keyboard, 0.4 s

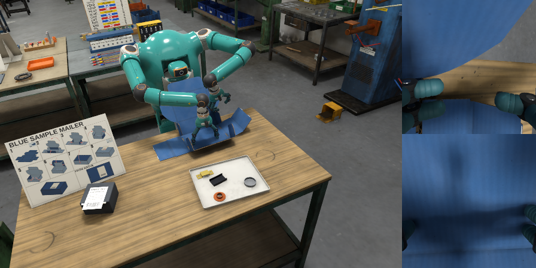R -41 901 1173, 1 100 -1, 92 0 39, 117, tips 0 -68 146, 12 67 147, -12 66 147. L 61 826 1375, 24 89 38, 85 -39 36, 47, tips 0 33 129, 12 -32 131, -12 -30 130. Base. Camera 1739, -4 59 80, 100 7 0

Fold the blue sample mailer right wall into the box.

R> x15 middle 0 1 -1 L> d12 r1 s34 i15 q7 j6 middle 0 -1 0
